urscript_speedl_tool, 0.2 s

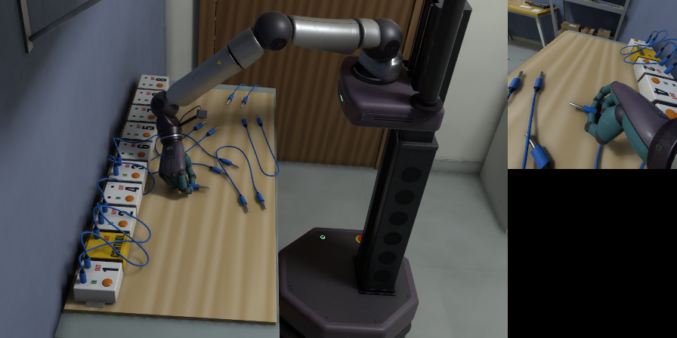R -85 1097 1307, 43 90 -7, -15 0 -99, 1, tips 18 36 106, 19 58 108, 6 45 63, -10 43 56, -22 42 51. Base. Camera 1111, 5 61 79, 100 -7 0

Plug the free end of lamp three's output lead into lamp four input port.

speedl(in_tool([0.025, 0.034, -0.129, 0.04, -0.41, -0.07]), a=5)
rq_move(255)
set_thumb([0.000, -0.021, 0.013])
set_index([-0.003, 0.020, 0.013])
set_middle([0.000, 0.000, 0.000])
set_ring([0.000, 0.000, 0.000])
set_little([0.000, 0.000, 0.000])
set_base([0.000, 0.000, 0.00])
